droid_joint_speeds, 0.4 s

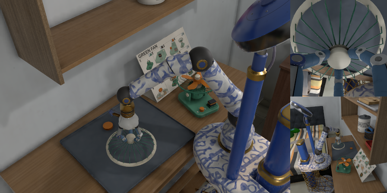R joints -44 29 16 94 -9 58 157, 335 398 140, 0 0 -100, -8 -100 0, 35, tips 0 -25 145, 23 13 146, -22 13 146. Torso joints 524. Base. Camera -500 849 1190, 64 -41 -65, -58 -82 -4

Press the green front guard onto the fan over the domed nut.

[0.50, -0.61, -0.08, 0.48, 0.21, 0.09, -0.64, 0.85, 0.000, 0.000, 0.000, 0.000, 0.000, 0.000, 0.000, 0.000, 0.000, 0.000, 0.000, 0.000, 0.000]
